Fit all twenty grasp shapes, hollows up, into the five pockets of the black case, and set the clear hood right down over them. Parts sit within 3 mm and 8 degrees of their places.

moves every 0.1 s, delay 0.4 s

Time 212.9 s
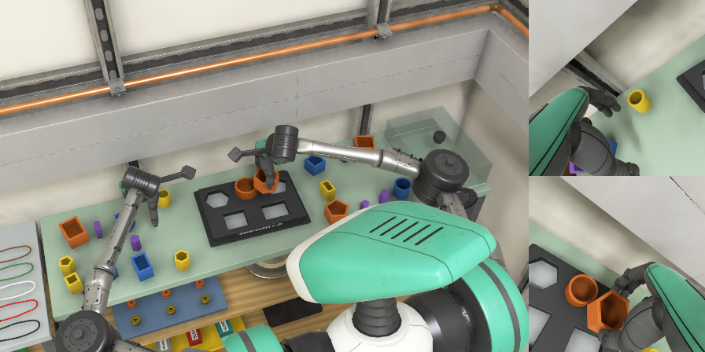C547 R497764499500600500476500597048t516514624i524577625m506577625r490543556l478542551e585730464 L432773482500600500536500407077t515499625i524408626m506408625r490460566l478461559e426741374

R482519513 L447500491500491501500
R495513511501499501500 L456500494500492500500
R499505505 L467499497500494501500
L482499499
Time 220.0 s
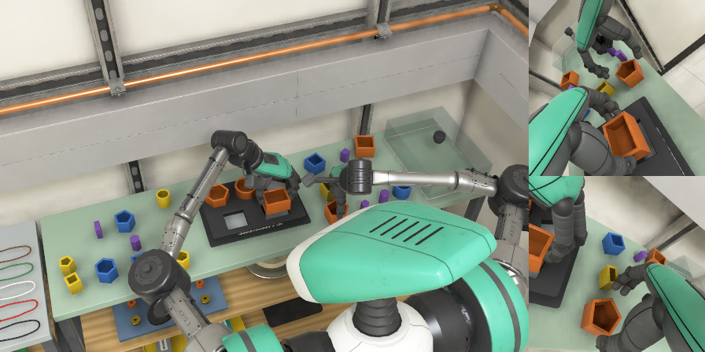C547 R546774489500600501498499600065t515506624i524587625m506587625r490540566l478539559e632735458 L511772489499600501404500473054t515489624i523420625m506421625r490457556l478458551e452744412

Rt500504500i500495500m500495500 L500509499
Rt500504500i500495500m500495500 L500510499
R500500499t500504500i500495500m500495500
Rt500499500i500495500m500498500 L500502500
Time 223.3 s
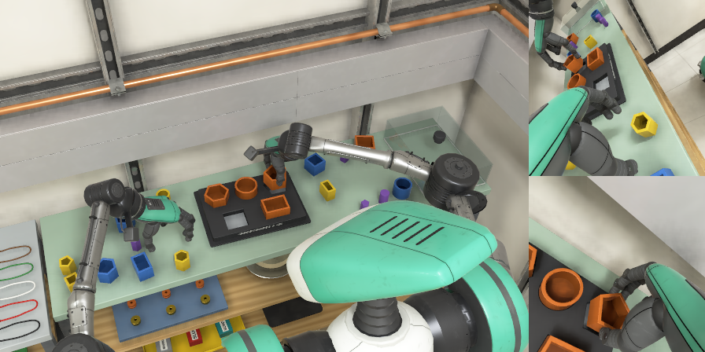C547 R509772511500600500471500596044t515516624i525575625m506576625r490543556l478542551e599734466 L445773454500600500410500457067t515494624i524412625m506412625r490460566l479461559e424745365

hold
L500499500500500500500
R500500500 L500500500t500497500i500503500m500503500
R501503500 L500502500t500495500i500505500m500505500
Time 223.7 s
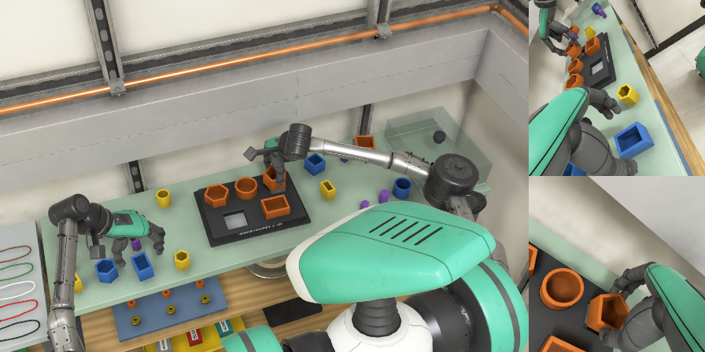C547 R509772511500600500472500596044t515516624i525575625m506576625r490543556l478542551e599734466 L435774448500600500411500455067t515494624i524412625m506412625r490460566l479461559e423743360

R501507499 L501504500t500495500i500505500
R501509499 L501505500t500495500i500505500m500505500
R500509500 L500505500t500496500i500505500m500505500
R500509500 L500505500t500496500i500505500m500505500
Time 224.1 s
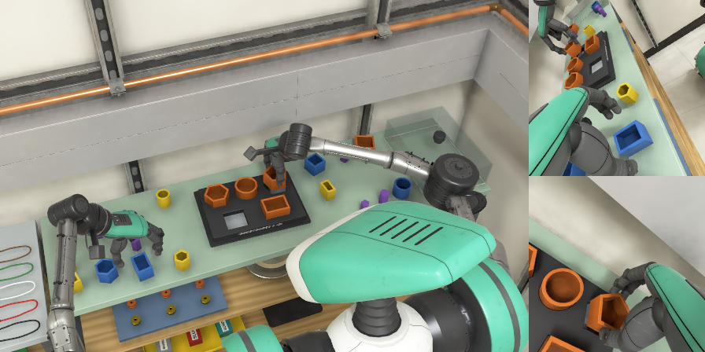C547 R509773511500600500472500596044t515516624i525575625m506576625r490543556l478542551e599735466 L435774448500600500411500455065t515493624i524414625m506413625r490460566l479461559e423743360

R500509500 L500505500t500496500i500505500m500505500
R500505499 L500505499t500496500i500505500m500505500
L500505499t500496500i500505500m500505500
L500506500t500496500i500505500m500505500
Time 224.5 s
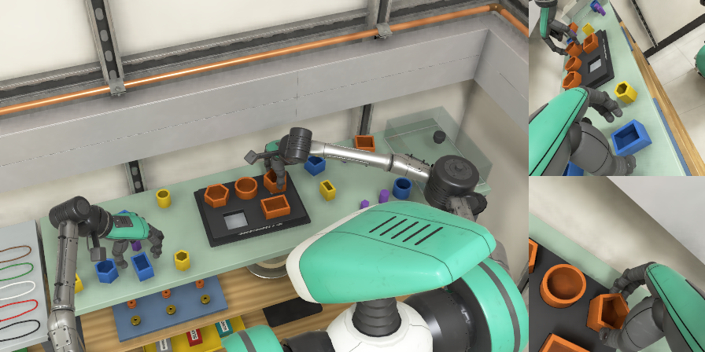C547 R509776511500600500472500596044t515516624i525575625m506576625r490543556l478542551e600736466 L435776448500600500411500455053t515488624i524420625m506420625r490460566l479461559e423744360

L500506500t500496500i500505500m500505500
R500500500 L500504500t500496500i500505500m500505500
Lt500496500i500505500m500505500
Lt500496500i500505500m500505500
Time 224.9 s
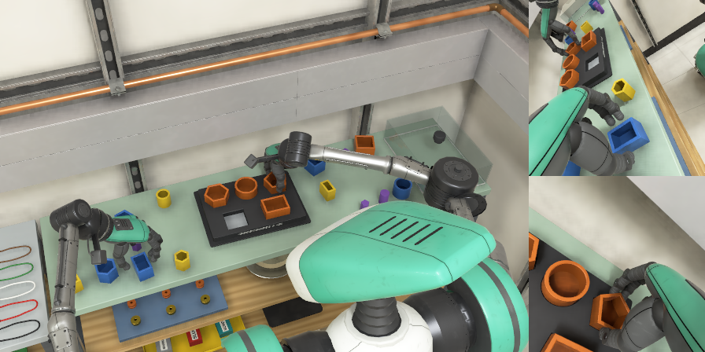C547 R509778511500600500472500596044t515516624i525575625m506576625r490543556l478542551e600737466 L435778448500600500411500455042t515483624i524426625m506426625r490460566l479461559e423744360

Lt500495500i500505500m500505500
Lt500494499i500503499m500503499
Lt501481496i499508498m500508497r500500498l500500498
Lt503470490i498513495m500513494r500500497l501500497
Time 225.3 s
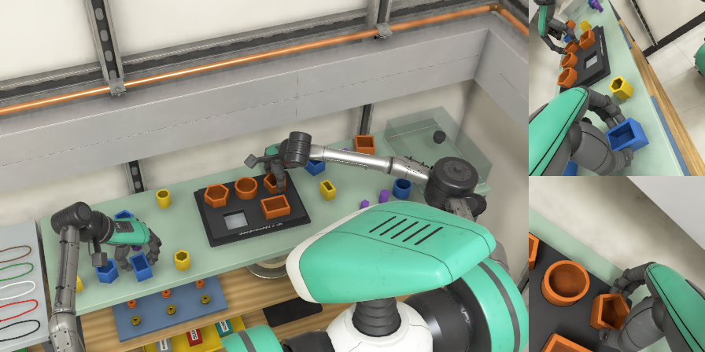C547 R509778511500600500472500596044t515516624i525575625m506576625r490543556l478542551e600737466 L435780449500600500411500455033t515479624i524432625m506431626r490460566l479461559e423744360

Lt503467488i498515495m500515493
Rt503525494i497486497m500487496 L501498499t503467488i498517494m499517493r500500497l501499497
Rt501509499i499495499m500495499 L501493500r500500497
Rt500499500i500501500m500501500 L502486500500498500500l500500498
L505478503500492500500r500500497l500500498
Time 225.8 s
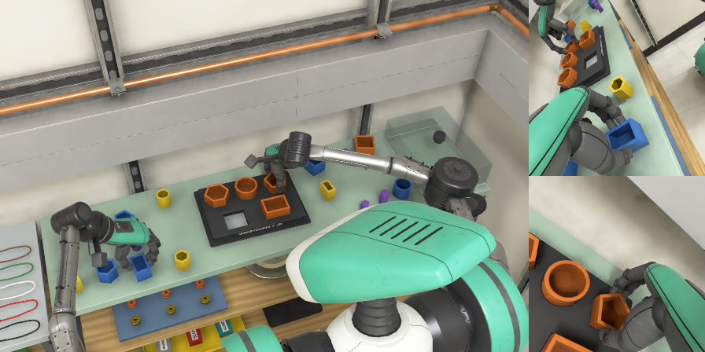C547 R509778511500600500472500596044t515516624i525575625m506576625r490543556l478542551e600737466 L435780449500600500411500455028t515477624i524434625m506433625r490460563l479461557e423744360

R500498499t500499500i500502500m500502500 L511473506500486500500
R500490500t500499500i500502500m500502500 L521474511500482500500r500499497l500499498
R503483501t500495500i500506500m500506500r500499501l500499501 L529478516500481500500
R515486507501502502500t500491500i499510500m500510500r500500503l501497503 L535484519500481500500
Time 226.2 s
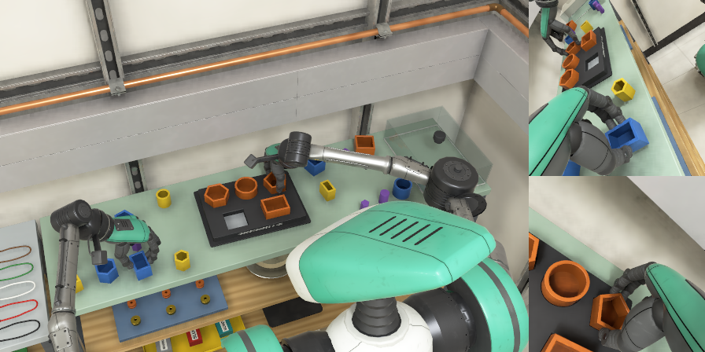C547 R509778511500600500472500596047t516514624i525577625m506577625r490543556l478542551e600737466 L435777449500600499412500453028t515476624i524434625m506433625r490460560l479460554e423743360

R530495514502505503500t499494500i499508500m500507500r500499504l500498505 L537489521501481500500r499499499l500499499
R543500520502507504500i499504500r500497505 L539494522501481500500e501497511
R549498522501507504500r500498506l500500503 L539496522500482499500
R552498522501507504500t500501500 L539498521500482499500r500499499
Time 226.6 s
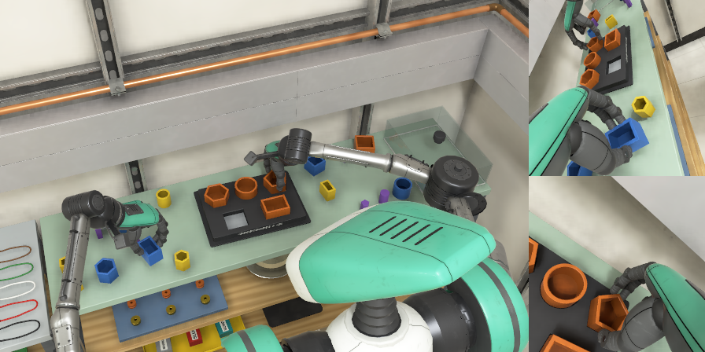C547 R510774511500600500472500596055t516511625i525581625m506581626r490543557l478541551e602735466 L444767454500600499426499433028t515476624i524434625m506433625r490459558l479459552e423742360

R552500522501507504500r500499503l501500502 L539499521500481500500
R552502522501507504500r500500502 L539499521501481500500
R551502523501507504500l501500502 L539500521500481500500
R550503524502508504500l500500502 L538500521500481500500
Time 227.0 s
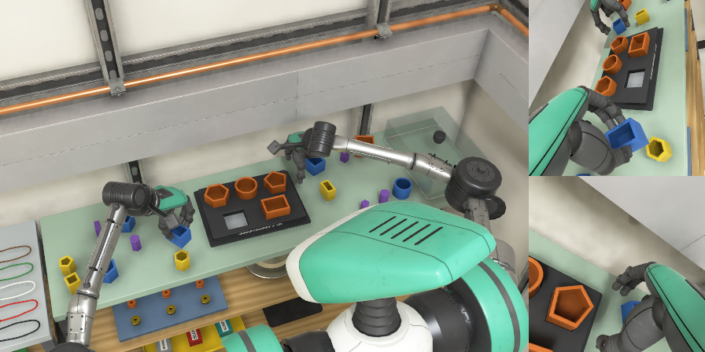C547 R527773519494600503481496598065t515506624i524587625m506587626r490540563l478539556e617736464 L460765462500600499446500416028t515476624i524434625m506433625r490458557l478458552e424741367

R549503527502508504500 L538499521500481500500
R548502530501507503500 L539500520500481500500e517494537
R544500532501507503500 L539499521501481500500
R533499530502506503500 L539500521501481500500
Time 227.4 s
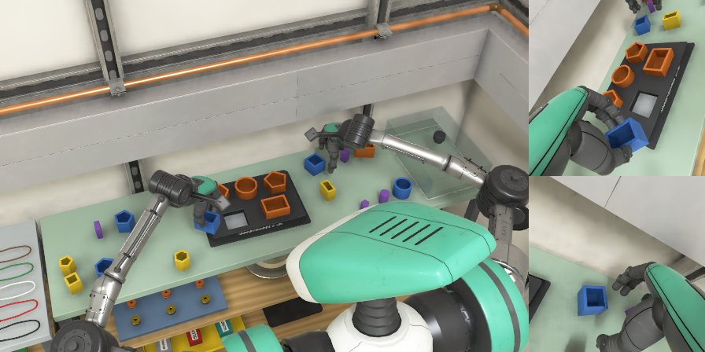C547 R548774528489599506491493599064t515507625i524587625m506587626r490540566l479539558e632738458 L476765471500600500470500405028t515476624i524434625m506433625r490457556l478458551e427741380

R521499526502504503500 L539501521500481500500
R509498516501502501500 L538501521500481500500
L536501519500482500500
L530502515500485500500e530493528
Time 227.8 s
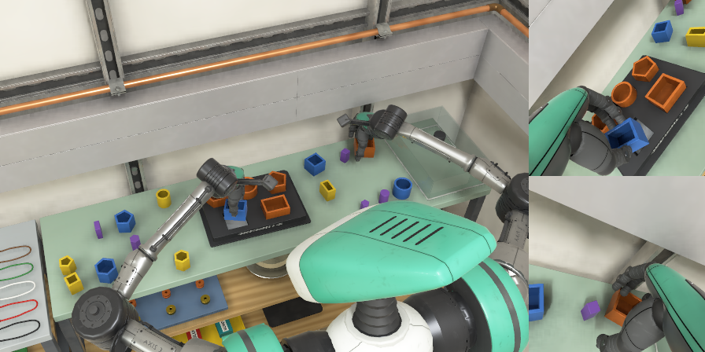C547 R567775541485598509502491600064t515507625i524587625m506587626r490541566l478539559e638739455 L491764479501600500497500400028t515476624i524434625m506433625r490457556l478458551e436739395

L521502510501489500500e522494519
L511502505501494500500
hold
hold
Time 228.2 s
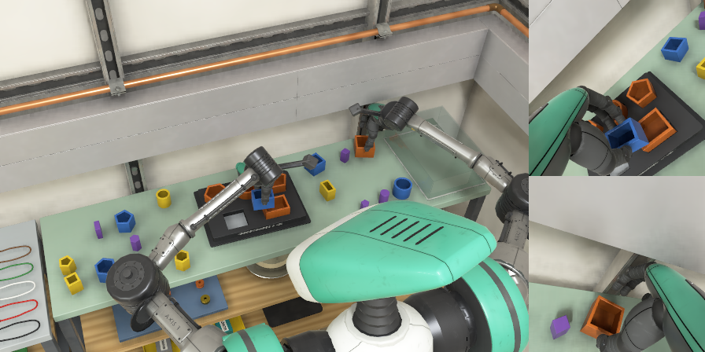C547 R570775547484598510504491599064t515507625i524587625m506587626r490541566l478539559e637739455 L506765487501600500522500403028t515476624i524434625m506433625r490457556l478458551e449737410

hold
R500509499t500502500i500497500m500497500 L500503499500500501500
R500517499t500504500i500495500m500495500 L500507499
R500518500t500504500i500495500m500495500 L501510499500500501500
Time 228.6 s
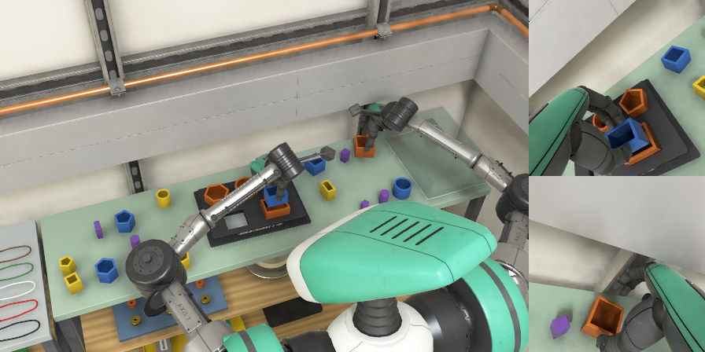C547 R570775546484598510504490599064t515507625i524587625m506587626r490541566l478539559e637739455 L510766490501600501530501405028t515476624i524434625m506433625r490457556l478458551e452737412

R500510500t500504500i500495500m500495500 L500510499
R500504500500500501500t500504500i500495500m500495500 L500511499
Rt500504500i500495500m500495500 L500512499
Rt500504500i500495500m500495500 L500512500
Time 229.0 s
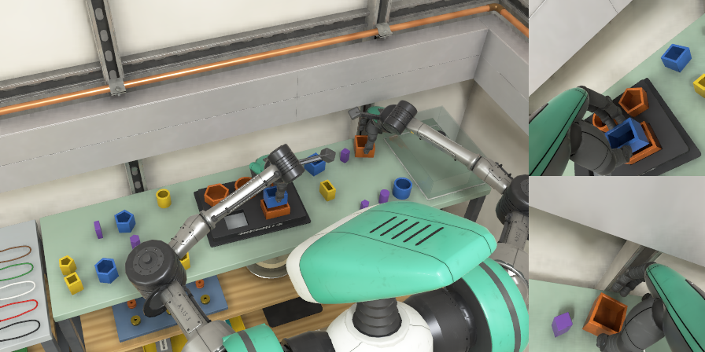C547 R570779546484598510504490599059t515509625i524583625m506583626r490541566l478539559e637740455 L510768489500600501530501405028t515476624i524434625m506433625r490457556l478458551e452738412

R500500499t500504500i500495500m500494500 L500509500
Rt500499500i500499500m500499500 L499505500
Rt501512498i500495499m500495498r500500499l501500499
Rt502526495i499490498m500490496r500500497l501500497
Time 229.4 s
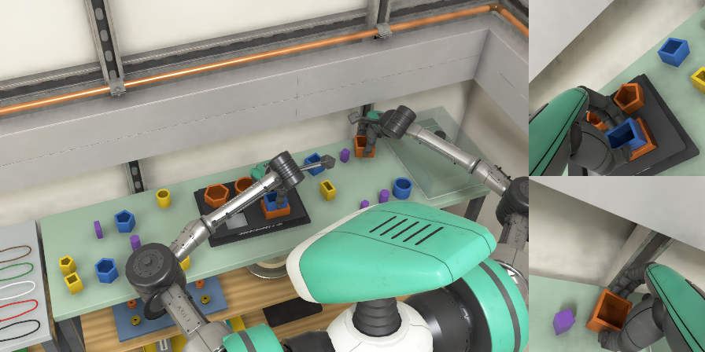C547 R570781546483598510504490599048t515514625i524577625m506577626r490541566l478539559e637741455 L511773489500600501530501405028t515476624i524434625m506433625r490457556l478458551e451740412

Rt502535491i499485497m500485495
R500498499t502533492r500500497 Lt503475492i498513496m500513495
R502493495t502533491i498482496m499483495r500500497l501500498 Lt501491498i499505499m500505498
R503486490l501501498 Lt500501500i500499500m500499500
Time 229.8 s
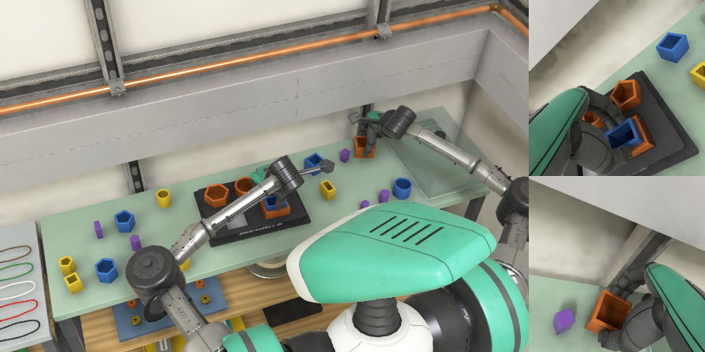C547 R570781546483598510504490599046t515514624i524576625m506576625r490541566l479539559e637741455 L510775489500600501530501405028t515476624i524434625m506433625r490457556l478458551e451741412

R500477483500498500500r500500497l500501498 Lt500501500
R494471477500496500500r500500497l500500498 L500498499t500501500i500498500m500498500
R482470471500495500500 L500491499t500501500i500498500m500498500
R471473468500496500500r500501497l500501498 L498485499t500504500i500494500m500494500r500501501l500501501
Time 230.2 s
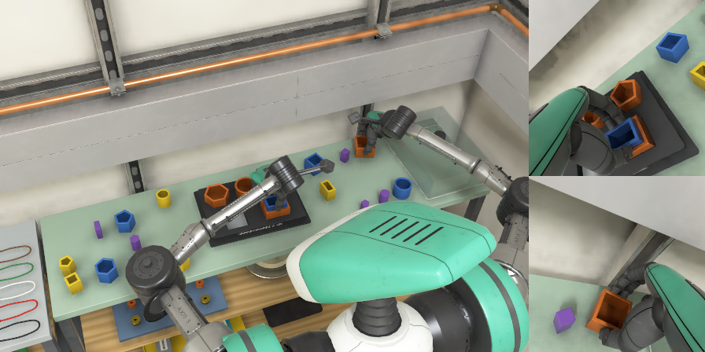C547 R571779545483598510505490599044t515516624i524575625m506575625r490540562l479539556e639740454 L510775489500600501530501405029t515478624i524433625m506433625r490457556l478458551e451741412

R461478468499496499500 L485488498500502500500t500509500i500489500m500489500r500501504l500502504
R457483469499495499500e484492510 L469496496500503500500t500509500i500489500m500489500l500501503e479498482
R454488470499495500500r499501499l500501499e482492511 L455501494500504500500t500506500r500501507l501502503e471500473
R454491470500495500500 L449501493500505500500t500502500l501501504e470501469
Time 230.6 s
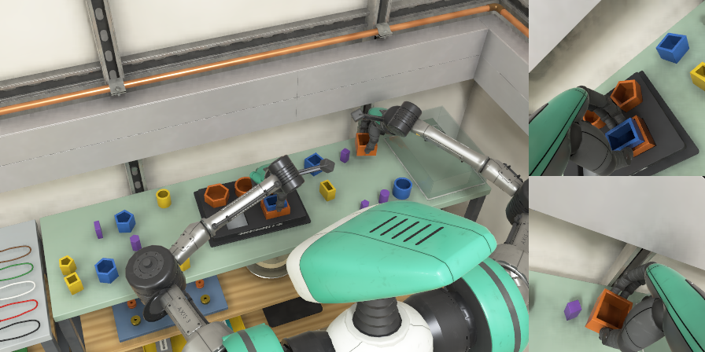C547 R566769535482598510500490599044t515516624i523575625m506575625r490540559l479540553e641737453 L510772489500600501530501405034t515480624i524431625m506430626r490457556l478458551e451740412

R454493471500495500500 L447501493500505500500r500501505l501501504e472503468
R454494471499495500500r500501499 L447501494500504500500i500499500r500500502e475503467
R454497471499496500500 L447502494500504500500r500500501l500500502e478503468
R453498471500496500500 L446502495500504500500r500500501e481502469
